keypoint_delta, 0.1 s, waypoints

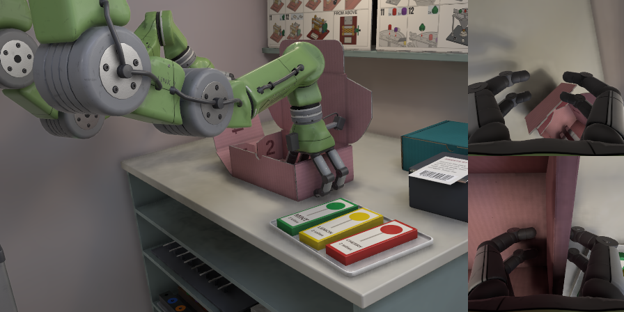R 122 393 979, 6 100 0, 56 -3 -83, 26, tips 18 -21 131, 18 21 131, -18 21 131, -18 -21 129. L -60 267 1294, 46 85 26, 88 -47 -2, 46, tips 18 31 131, 18 -31 131, -18 -31 131, -18 31 131. Base. Camera 1273, -3 29 96, 99 12 0

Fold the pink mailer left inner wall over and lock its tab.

R496516498504500500509497493t500499501i500500500m500501499r500484511 L506522493494499510505499493t500500500i500500500m500501500r500500501 B500500499
